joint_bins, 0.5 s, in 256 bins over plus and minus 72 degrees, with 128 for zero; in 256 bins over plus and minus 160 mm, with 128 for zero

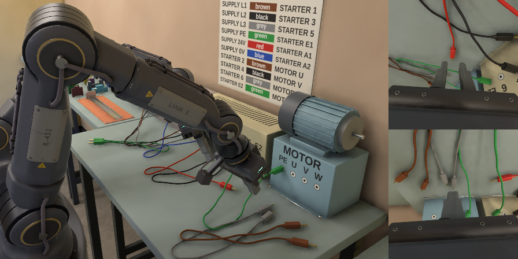R joints -1 12 -18 106 -6 29 -21, 507 -336 87, 50 4 -86, -9 100 0, 0. L joints -21 50 22 75 -21 46 -27, 529 -150 87, 16 -47 -87, 95 32 1, 21. Torso joints 434. Base. Camera 6 -831 526, 52 76 -39, 83 -56 0

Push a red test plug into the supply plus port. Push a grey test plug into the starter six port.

124 131 126 125 125 128 136 49 127 131 127 127 127 126 128 49 128 128 128 128
